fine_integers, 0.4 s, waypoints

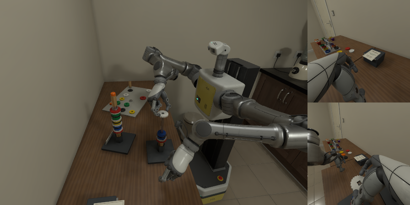R 495 252 277, -27 42 -87, 84 54 0, 29, tips 15 20 123, 17 81 124, 7 48 68, -11 46 61. L 554 464 143, 42 -28 -87, -56 -83 0, 33, tips 14 -16 124, 16 -85 126, 7 -47 81, -11 -44 71. Base. Camera 690 834 710, -21 -83 -52, -97 23 2
49468,25245,27652,-12799,-23363,-3456,2894,1452,1961,12301,1658,8124,12371,685,4825,6776,-1098,4620,6051,55446,46358,14292,27748,-8440,7465,3335,1393,-1637,12373,1567,-8509,12575,697,-4674,8051,-1078,-4367,7117,0,0,0

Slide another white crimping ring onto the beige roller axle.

49510,25262,21204,-12796,-23349,-3448,1409,1553,3457,11984,1876,6640,11959,681,4829,6842,-1097,4630,6116,55463,46386,14264,27751,-8438,7463,3356,1360,-1570,12433,1559,-8505,12578,698,-4675,8061,-1081,-4323,7057,9,-3,0
